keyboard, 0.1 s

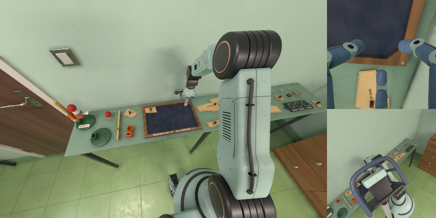R 166 625 508, -1 100 0, 26 0 96, 54, tips 0 -35 147, 30 18 147, -30 18 147. Base. Camera 713, 0 82 57, 100 0 0

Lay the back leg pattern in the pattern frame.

> d27 w3 q1
